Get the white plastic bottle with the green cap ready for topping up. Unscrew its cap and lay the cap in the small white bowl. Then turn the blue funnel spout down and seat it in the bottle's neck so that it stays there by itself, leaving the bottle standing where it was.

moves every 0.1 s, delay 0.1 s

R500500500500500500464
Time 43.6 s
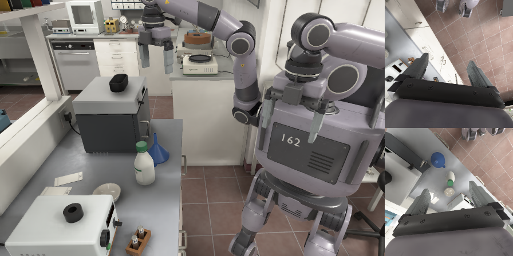C531 R470559445500600501580501440094e536534442 L556572369501600500580500440094e625537368

R499504499500502500500
R497509497500504500500
R494518494500508500500
R492528491500512500500
R489539487500516500500e499507482
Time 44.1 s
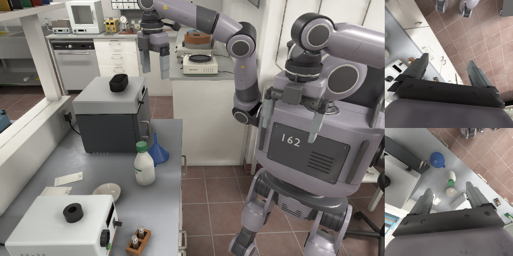C531 R468566443500600501572500431058e536535438 L556572369501600500580500440094e625537368

R486546484500520500500e496509480
R484551483500522500500e492512476
R484553483499523500500e489515475
R484554483499523500500e487517476
R484552483500523500500e486519477
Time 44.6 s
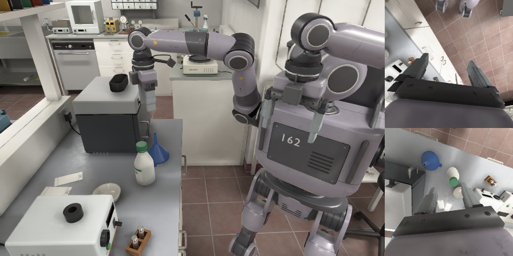C531 R460593434500600500540500408058e532542426 L556572369501600500580500440094e625537368

R486547485500521500500e486519480
R488541487500518500500e487517484
R491530490499513500500
R494520493499509500500
R497511497500505500500
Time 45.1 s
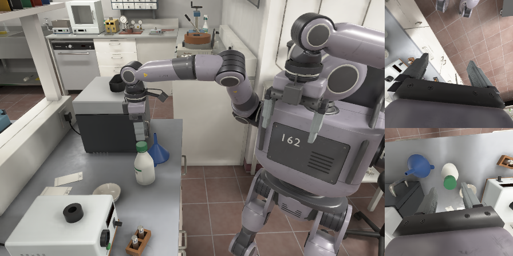C531 R454612428501600500511500401058e526550418 L556572369501600500580500440094e625537368

R498505499
hold
hold
hold
R500503500500502501500
R500508500500504501500
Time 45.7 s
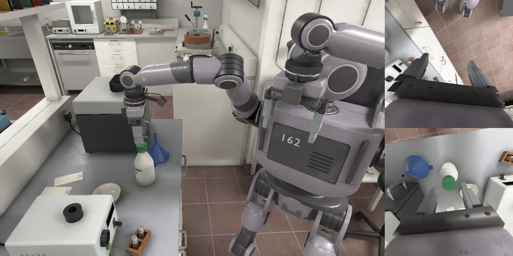C531 R454614427500600500509500400058e525551417 L556572369501600500580500440094e625537368

R500514500500505500500
R499518500500505500500
R499519500500504500500
R499518500500503500500
R500512500
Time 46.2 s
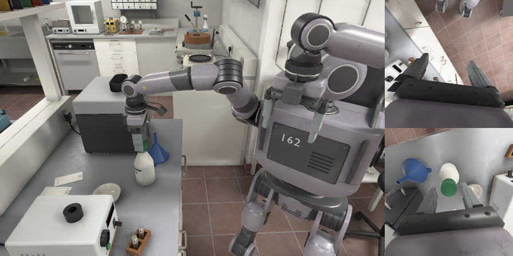C531 R453623427500600500501500400058e524554414 L556572369501600500580500440094e625537368

R500508500
hold
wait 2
R500500500500500500461
hold
hold
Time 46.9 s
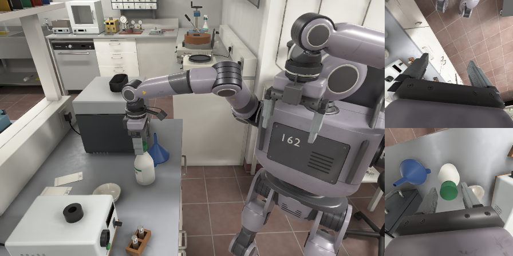C531 R453625427500600500501500400058e523555414 L556572369501600500580500440094e625537368

hold
hold
hold
hold
hold
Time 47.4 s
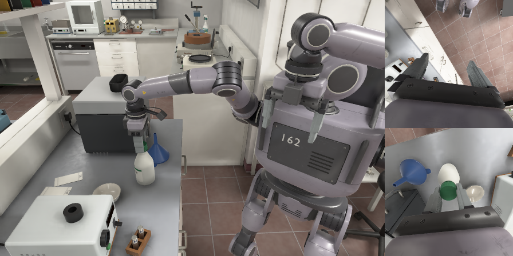C531 R453625427500600500501500400037e523555414 L556572369501600500580500440094e625537368

R499505501
R498510501
R498515502e495508495
R497519503e495511493
R497520503
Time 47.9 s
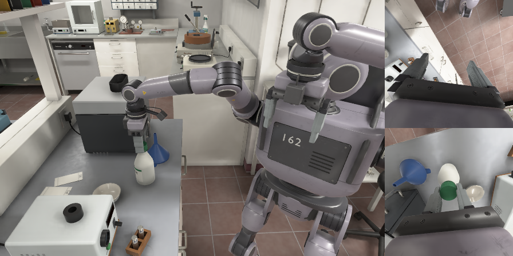C531 R453625427499600500501500400037e522557413 L557572369500600500580500440094e625537368

hold
hold
R498523501
R499526499
R499527499500495499500
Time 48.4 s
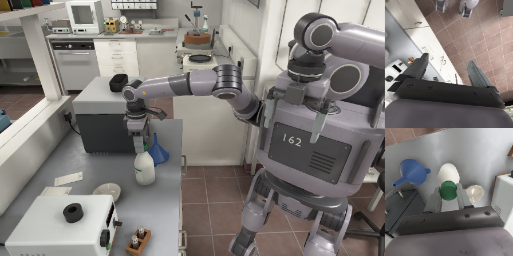C531 R453625427499600500501500400037e523557412 L557572369500600500580500440094e625537368

R499527499500490499500
R499527499500485499500
R499527499500482499500
R499527500500481498500
R499528500500479498500e495500504
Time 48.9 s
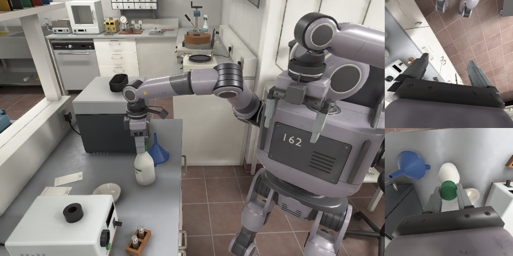C531 R453625427498600500523500403037e523556413 L557572369500600500580500440094e625537368

R499528500501474498500e495498505
R499528500501470498500
R499528500501472498500
R499528501501477499500
R498528501501486499500
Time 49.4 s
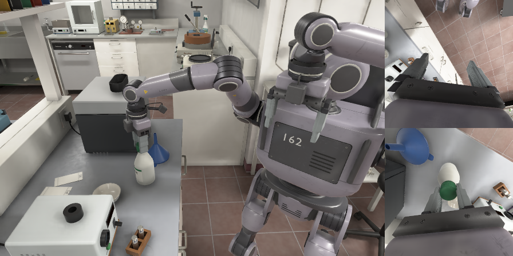C531 R453625427498600500565501424037e523552417 L558572369500600500580500440094e625537368

hold
hold
R499527501501499498500
R500523502501492498500
R501520502501483498500
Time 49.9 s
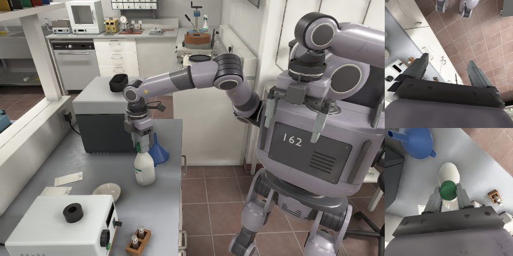C531 R454625427498600499572501431037e523551418 L557572369500600500580500440094e625537368

R502517502501470499500
R501516503501459499500
R501516503502453499500
R501515503502451499500
R500515503502451500500
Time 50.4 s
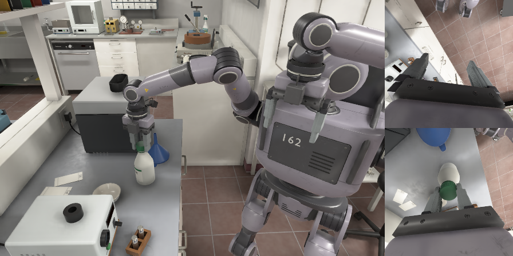C531 R454625427499600499599501489037e522547424 L557572369500600501580500440094e625537368

R500515503502452500500
R499515503502452500500
R499515503501451501500
R498515503501451501500
R498515503501451501500
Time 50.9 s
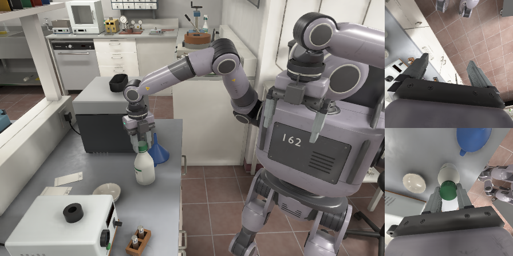C531 R455625427500600499571500570037e521543432 L557572369500600500580500440094e625537368

R497514502500452501500
R497515502500451501500
R497515501500451501500
R497514501500451501500
R497514500500451500500
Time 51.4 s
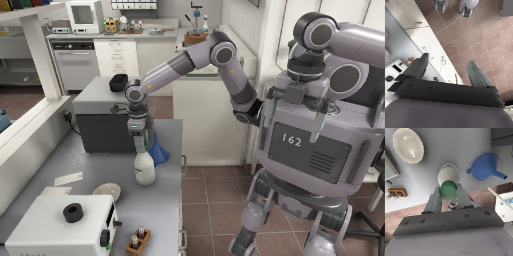C531 R455625427500600500491499600037e518540442 L557571369500600500580500440094e625537368

R497515500500452500500
R498515499499451500500
R498514499500451500500
R498514498500451500500
R499515499500452500500
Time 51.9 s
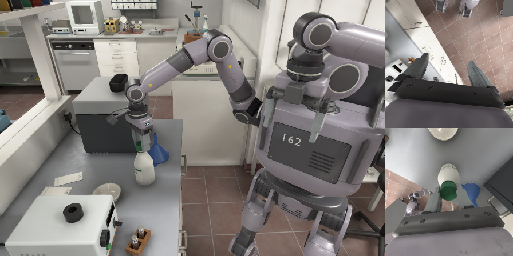C531 R454625428499600500417499556037e517540446 L557572369500600500580500440094e625537368

R500515500500451500500
R501515500500451500500
R501515500500451499500
R501514500500451499500
R501515500500451499500
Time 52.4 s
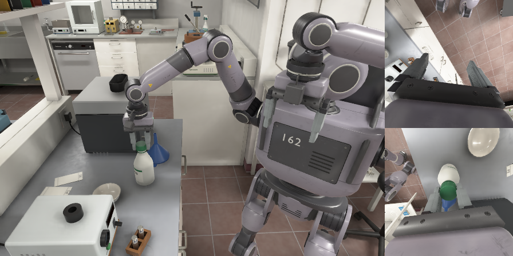C531 R454624427499600500404499472037e517540446 L557572369500600500580500440094e625537368

R501515501501451499500
R501514502501451499500
R501515502501455499500
R501515502501463499500
R502515502501474499500
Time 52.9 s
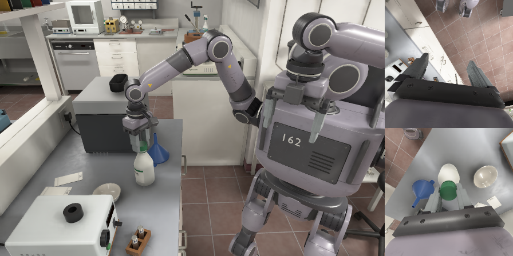C531 R454624427499600499457499410037e517540446 L557572369500600500580500440094e625537368

R501515502501487499500
hold
hold
R499498500500500499500
R500493500500500500500e507498493
